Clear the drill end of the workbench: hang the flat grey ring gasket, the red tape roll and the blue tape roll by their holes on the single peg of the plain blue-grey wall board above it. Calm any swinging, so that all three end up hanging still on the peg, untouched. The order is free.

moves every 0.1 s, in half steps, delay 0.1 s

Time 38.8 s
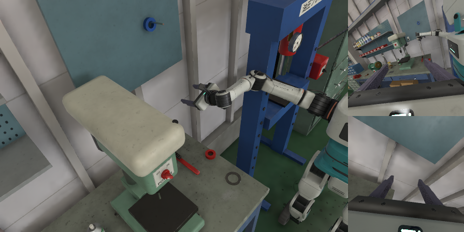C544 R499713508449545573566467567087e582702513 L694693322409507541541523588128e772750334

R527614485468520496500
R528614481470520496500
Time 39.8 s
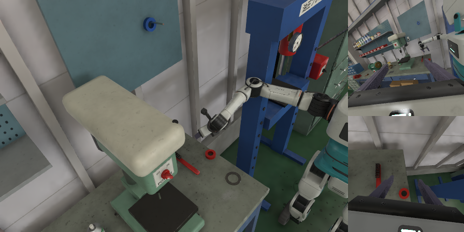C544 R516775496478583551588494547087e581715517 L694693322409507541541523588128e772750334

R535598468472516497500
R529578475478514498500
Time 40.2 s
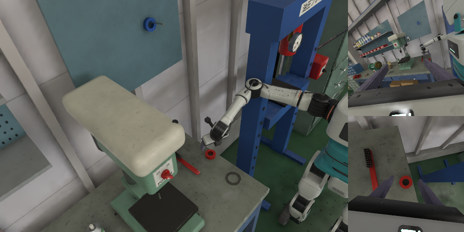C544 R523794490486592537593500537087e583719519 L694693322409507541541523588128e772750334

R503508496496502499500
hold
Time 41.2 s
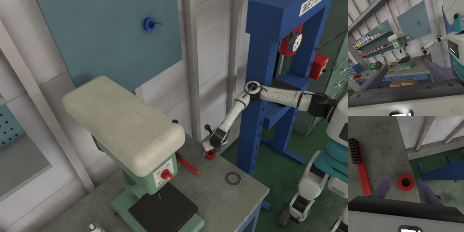C544 R523810491487593535593500535087e582722518 L694693322409507541541523588128e772750334

R500512500
hold
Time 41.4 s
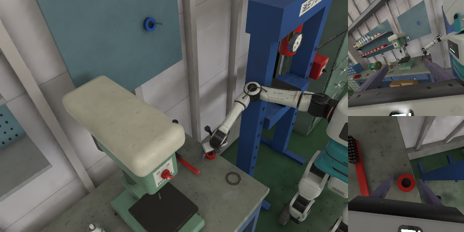C544 R523813491487593535593500535087e581723517 L694693322409507541541523588128e772750334

hold
R500498500500498500460
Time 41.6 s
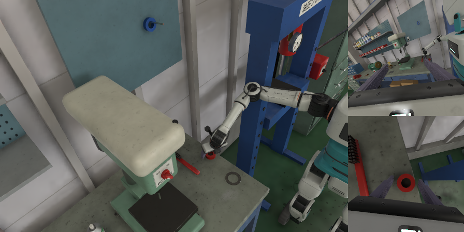C544 R523813491487593535593500536087e581723517 L694693322409507541541523588128e772750334

R500498500500498500460
R500500500500500500460
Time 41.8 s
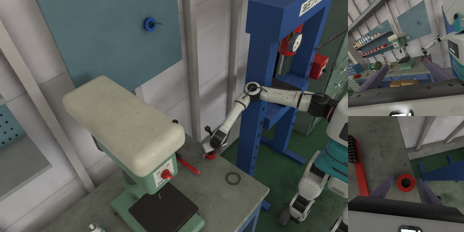C544 R523813491487593535593500536087e582723518 L694693322409507541541523588128e772750334

hold
R500500500500500500460
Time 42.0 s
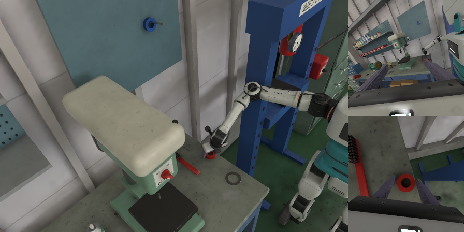C544 R523813492487593535593500536066e582723518 L694693322409507541541523588128e772750334

R500500500500500500460
R498496500500500500490
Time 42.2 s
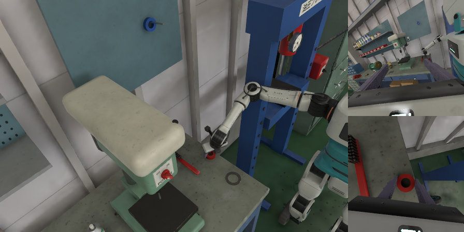C544 R523813492487593535593500536059e582723518 L694693322409507541541523588128e772750334

R496478499500500500490
R493456497500500500490
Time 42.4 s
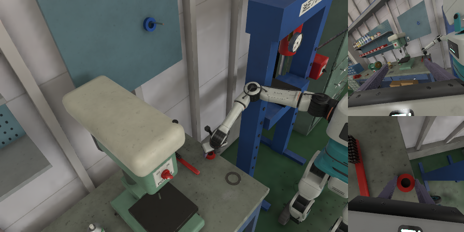C544 R523812491487593535593500536059e582723518 L694693322409507541541523588128e772750334

R491438496
R488430498
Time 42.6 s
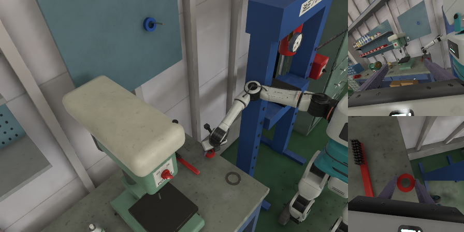C544 R522806491486593535593500536059e582722518 L694693322409507541541523588128e772750334

R488438498
R492454498
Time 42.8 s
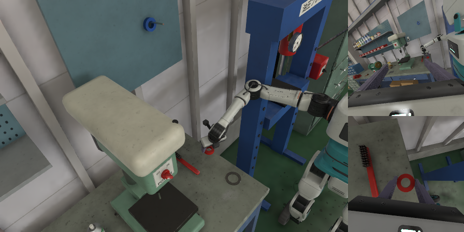C544 R521798491487593535593500536059e582721519 L694693322409507541541523588128e772750334

R496476497
Re498492498
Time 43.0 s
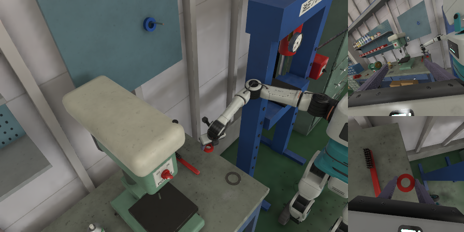C544 R520794490487593535593500536059e582720519 L694693322409507541541523588128e772750334

hold
hold
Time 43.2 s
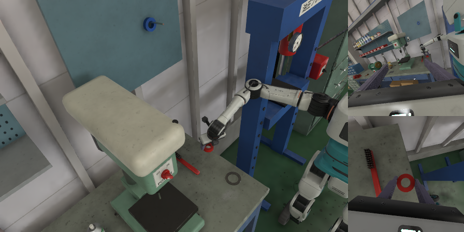C544 R520794490487593535593500536059e582719519 L694693322409507541541523588128e772750334

hold
hold
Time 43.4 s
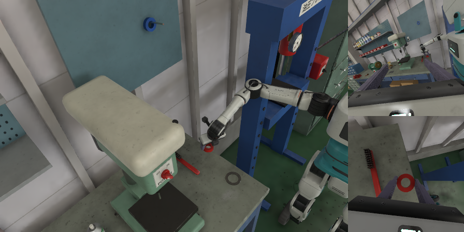C544 R520794490487593535593500536059e582719518 L694693322409507541541523588128e772750334

R491478502506496501500
R485452505512492502500
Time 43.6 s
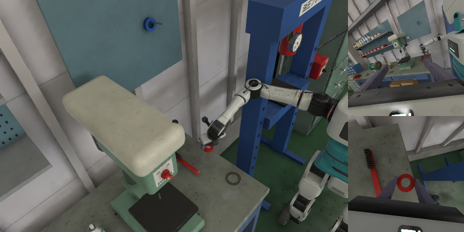C544 R520794491487592536593500536059e582719518 L694693322409507541541523588128e772750334

R476426508518488501500
R469408510524484503500
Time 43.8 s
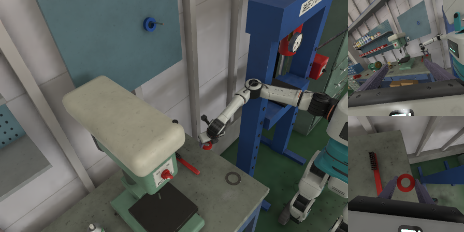C544 R518787491484590540592498540059e581718518 L694693322409507541541523588128e772750334

R466398510526482503500
R466394510528482503500e490470469
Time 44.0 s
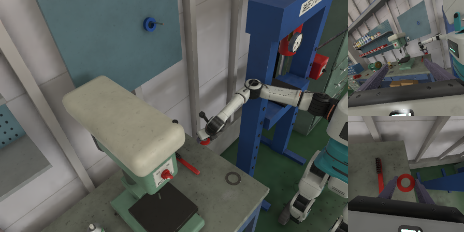C544 R514776492480586547589495546059e580716515 L694693322409507541541523588128e772750334

R468394510528482503500e493464472
R467392512528482503500
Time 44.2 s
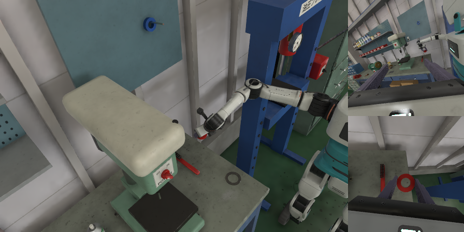C544 R510765493476581554585491551059e579713512 L694693322409507541541523588128e772750334

R467392512528480503500
R469392512528480503500
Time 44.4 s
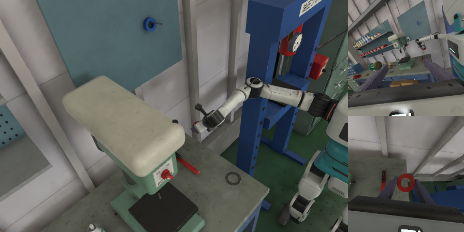C544 R507752495471575560582487556059e578709509 L694693322409507541541523588128e772750334

R471390511529482506500
R471390511529482506500
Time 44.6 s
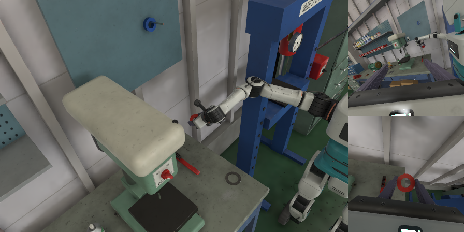C544 R503740496466568565577481561059e578706506 L694693322409507541541523588128e772750334

R471390511528480503500
R471392511528480503500
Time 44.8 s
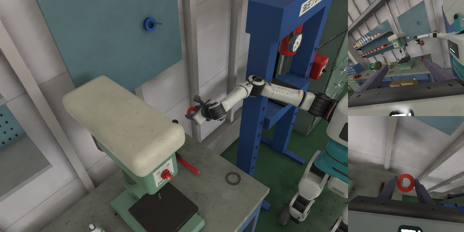C544 R500728497460560569573476563059e578703504 L694693322409507541541523588128e772750334

R473390511529480506500e507466493
R477388512530480504500e511464498
